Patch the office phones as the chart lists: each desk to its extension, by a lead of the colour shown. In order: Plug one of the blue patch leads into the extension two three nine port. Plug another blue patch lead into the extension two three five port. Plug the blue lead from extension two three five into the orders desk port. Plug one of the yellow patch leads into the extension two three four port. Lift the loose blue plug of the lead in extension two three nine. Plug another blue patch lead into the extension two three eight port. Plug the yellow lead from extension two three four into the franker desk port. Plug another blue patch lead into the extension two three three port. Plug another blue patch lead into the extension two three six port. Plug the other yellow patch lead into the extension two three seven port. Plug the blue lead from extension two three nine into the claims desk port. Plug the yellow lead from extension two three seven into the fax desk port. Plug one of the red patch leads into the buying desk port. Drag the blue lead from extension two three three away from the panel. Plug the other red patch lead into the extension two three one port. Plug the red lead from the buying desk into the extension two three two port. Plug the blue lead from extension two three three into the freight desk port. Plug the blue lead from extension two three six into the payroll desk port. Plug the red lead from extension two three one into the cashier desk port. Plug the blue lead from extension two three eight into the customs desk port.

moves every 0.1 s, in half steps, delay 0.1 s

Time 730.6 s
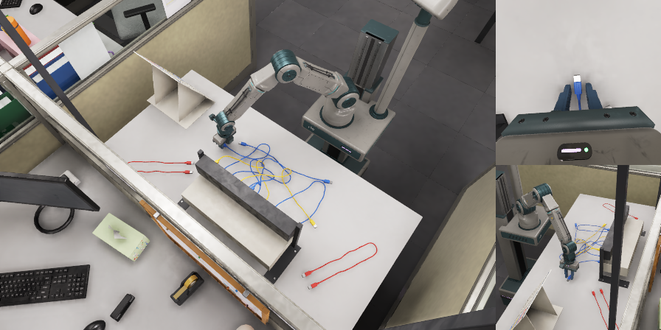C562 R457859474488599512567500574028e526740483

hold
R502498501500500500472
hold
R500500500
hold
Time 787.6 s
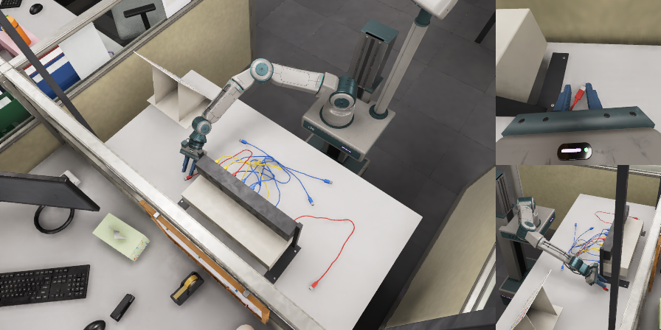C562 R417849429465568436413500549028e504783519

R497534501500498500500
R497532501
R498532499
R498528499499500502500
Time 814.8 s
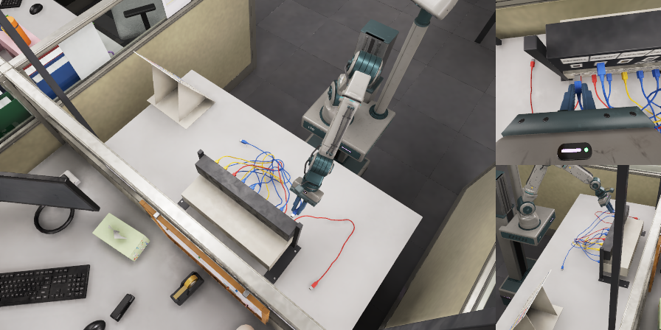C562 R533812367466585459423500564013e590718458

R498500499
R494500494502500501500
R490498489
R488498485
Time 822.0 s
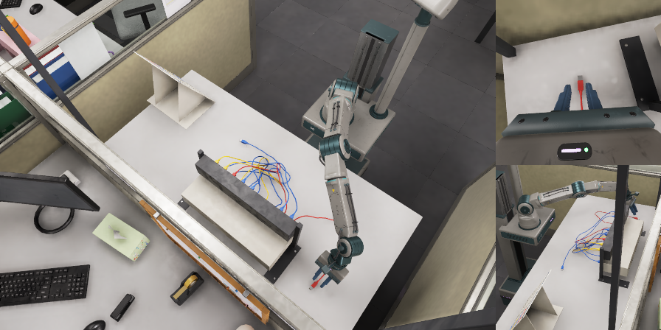C562 R553849308460585465432499573028e570778414

hold
R500500500
hold
hold
R500510500
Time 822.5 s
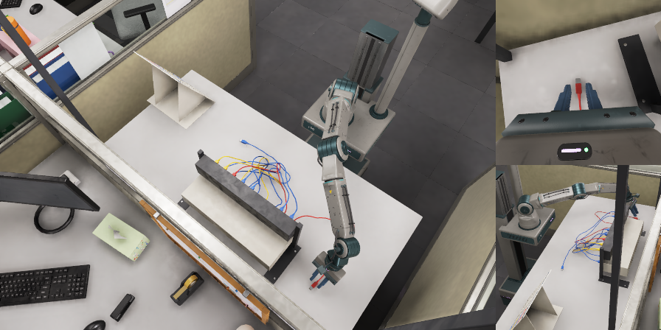C562 R551850307461585465433500575028e569779414

R500522500
R500530500
R500530500
R500528500
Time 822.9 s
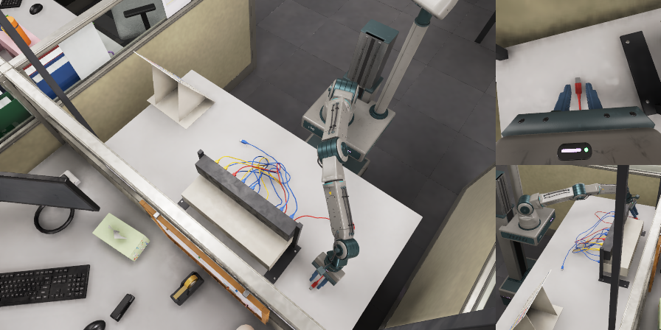C562 R551853307461585465433500575028e569781414

R500526500
R500514500499502502500
hold
R501500498500500500500
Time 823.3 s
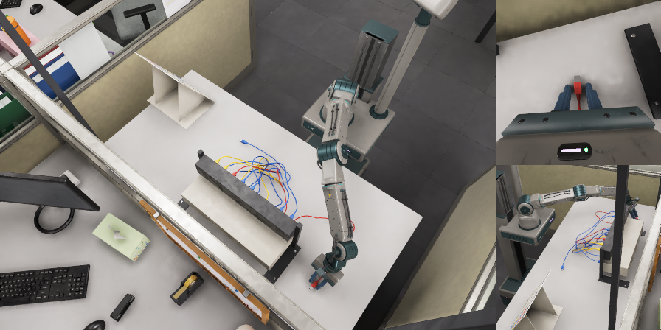C562 R551858307460585465434500575028e570784413

R500500500
hold
hold
R500500500500500500472
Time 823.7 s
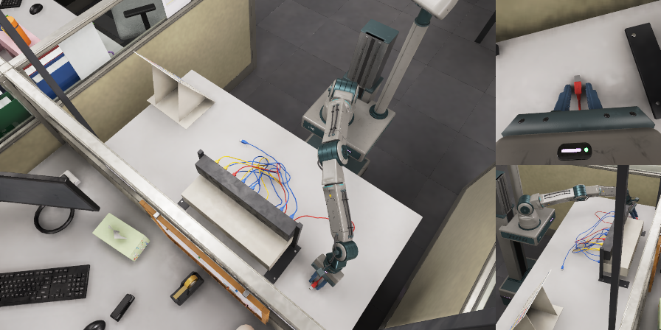C562 R551858307460585465434500575028e570784413

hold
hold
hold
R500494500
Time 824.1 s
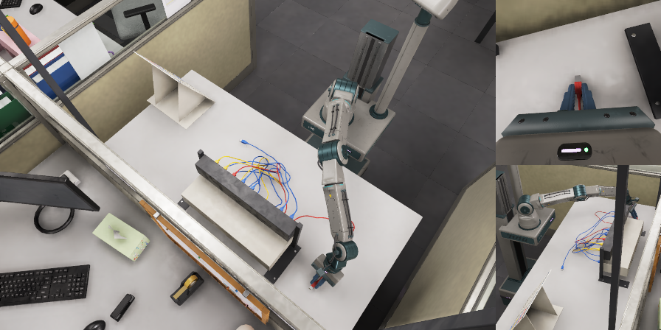C562 R551858307460585465434500575013e570784413

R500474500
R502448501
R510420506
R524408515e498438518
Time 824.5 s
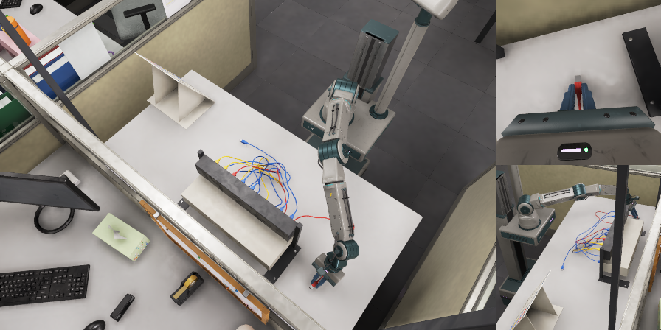C562 R552853307460585465434500575013e570781413

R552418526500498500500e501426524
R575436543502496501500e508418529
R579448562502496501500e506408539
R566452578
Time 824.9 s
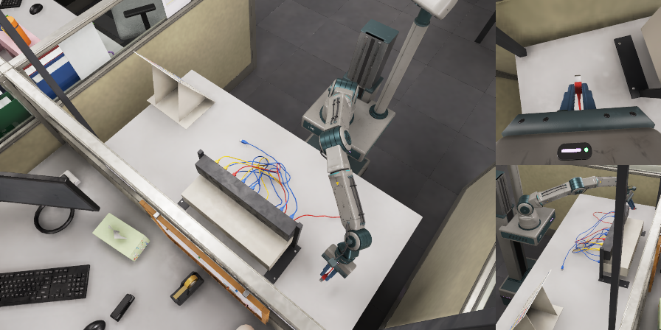C562 R561837312460584464433500574013e571766418

R541454592501496498500
R520456603
R499460609500496500500
R488462611502496501500
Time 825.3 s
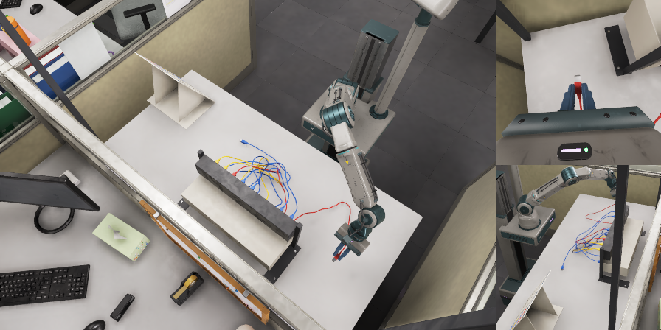C562 R571828330462584463431500572013e570746431

R479464610e484422592
R472464608503498499500e487430594
R462468604501498498500e494434596
R454470601501496498500e501440598
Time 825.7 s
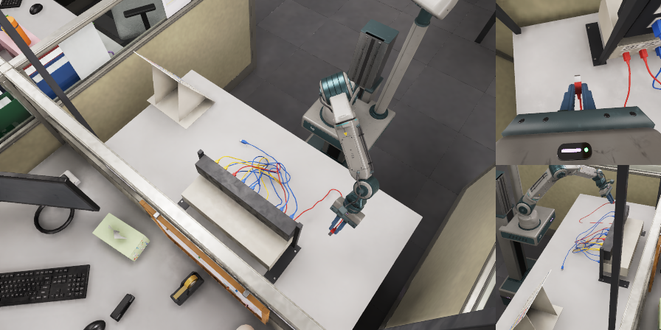C562 R567820352462584462429500570013e567729449

R443474597e504448598
R432476592502496501500
R421480583502496501500
R414484575500496500500
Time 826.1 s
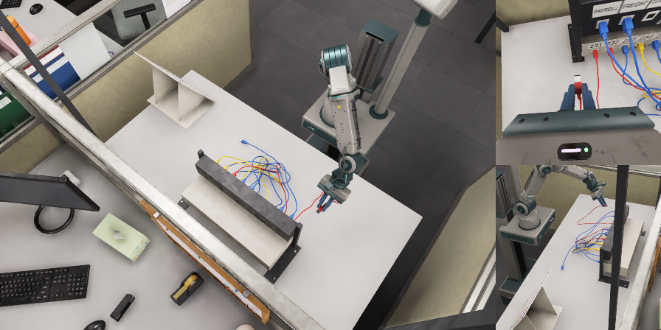C562 R556814372463585461427500568013e568717469

R406488568
R404488565500498500500
R404490562500496500500e489492550
R403490559e480496546
